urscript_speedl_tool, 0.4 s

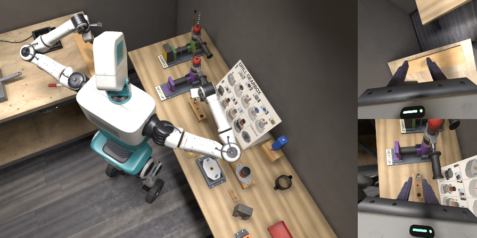R 159 1313 785, -7 90 44, 99 0 16, 35. L -447 1256 1127, -2 90 44, 21 43 -88, 62. Base. Camera 1506, 4 90 43, 100 -4 0

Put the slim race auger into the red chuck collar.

speedl(in_tool([0.000, 0.005, 0.108, 0.00, 0.00, 0.00]), a=5) # right
rq_move(185) # right
speedl(in_tool([0.000, 0.000, 0.000, 0.00, 0.00, 0.00]), a=5) # left
rq_move(131) # left
set_base([0.000, 0.000, 0.000])
